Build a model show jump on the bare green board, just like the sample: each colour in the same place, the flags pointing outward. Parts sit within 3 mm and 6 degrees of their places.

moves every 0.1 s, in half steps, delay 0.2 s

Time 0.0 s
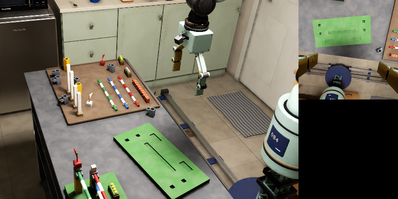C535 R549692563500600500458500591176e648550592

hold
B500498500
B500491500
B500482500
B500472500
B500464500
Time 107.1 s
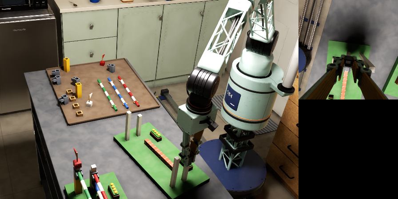C535 R554744506500600501420501440023e602595592

R500568500
R500558500
R500546500
R500532500
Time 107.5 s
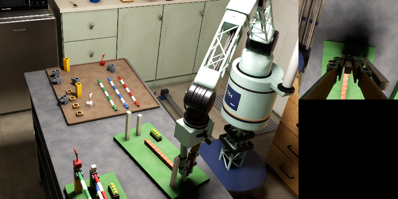C535 R554757506500600501420501440023e600600588

R500520500498500501514
R500506500500500500510
hold
hold
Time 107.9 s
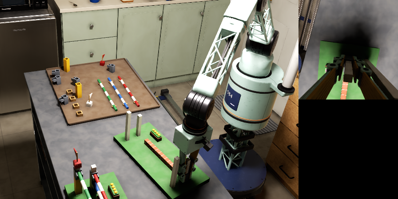C535 R554764506500600500420500440025e598604585

R500500500
hold
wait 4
R500484500
R500464500
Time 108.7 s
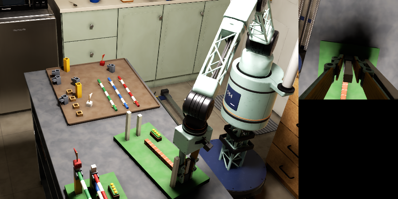C535 R554764506500600501420500440033e598604585

R500440500
R500426500
R501416502
R500412500
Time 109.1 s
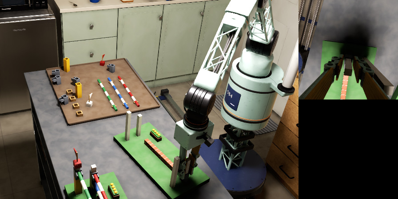C535 R554756506500600500420500440033e600600588

R500412500
R497416503502500499505
R486424514
R471436529502504499500
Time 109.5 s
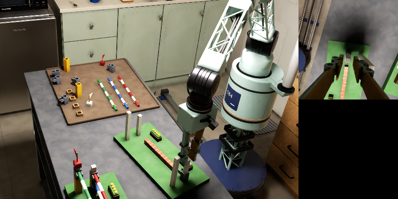C535 R554737506500600500420500440033e603591594

R451448545501508497500
R437458562501512497500
R429472571502518499500
R426482575502520499500
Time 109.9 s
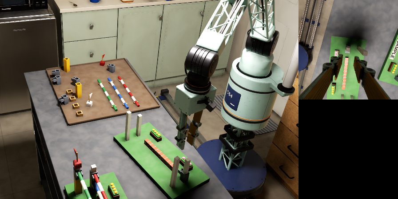C535 R548722512500600500418499442038e603584602

R425492575502522499500
R422498574503522501500
R425500575503522501500
R425504575501522502500
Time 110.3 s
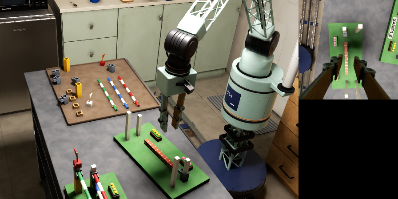C535 R529718531501600499410501457038e593580615

R425508575501522502500
R426508575503522501500
R425510575503524503500
R425514575503522503500
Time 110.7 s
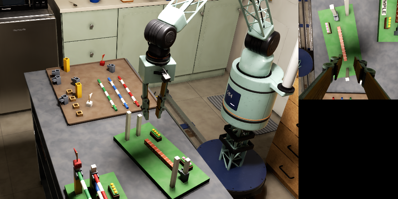C535 R515718545501600499404501471038e587579622

R426514575503522501500
R424516574501522502500
R424516574501522504500
R425516575503522503500
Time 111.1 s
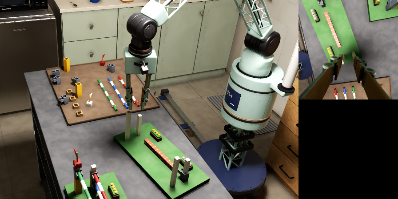C535 R499721562501600499401501488038e578581629

R426520573503522501500
R426520575501522502500
R426518575501522504500
R426520575501524504500
